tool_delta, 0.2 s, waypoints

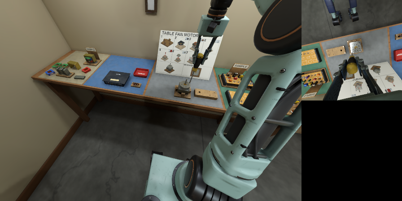R 257 289 514, 1 100 0, -99 1 17, 31. Base. Camera 522, 0 78 63, 100 0 0

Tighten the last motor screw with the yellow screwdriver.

R499500502500500556469 B500500500
